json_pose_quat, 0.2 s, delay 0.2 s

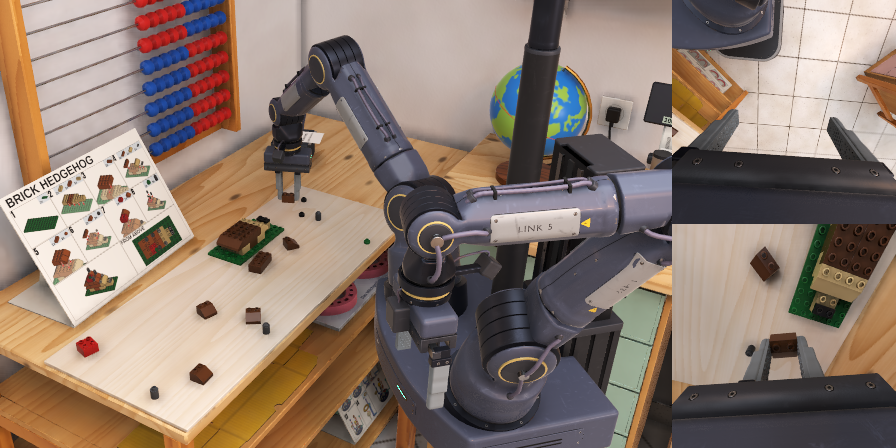R 215 -689 102, 0 0 -100, 93 -37 0, 30. L 241 269 338, 0 0 -100, 0 100 0, 110. Base. Camera 564 1016 1021, -23 -83 -50, -97 26 1
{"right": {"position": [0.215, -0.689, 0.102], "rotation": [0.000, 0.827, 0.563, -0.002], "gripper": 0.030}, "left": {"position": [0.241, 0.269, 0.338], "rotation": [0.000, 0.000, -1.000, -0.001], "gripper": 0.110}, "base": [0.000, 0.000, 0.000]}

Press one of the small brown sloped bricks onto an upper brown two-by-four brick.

{"right": {"position": [0.316, -0.657, 0.102], "rotation": [-0.001, 0.902, 0.431, 0.000], "gripper": 0.000}, "left": {"position": [0.241, 0.270, 0.337], "rotation": [0.001, 0.000, -1.000, 0.000]}, "base": [0.000, 0.000, 0.001]}
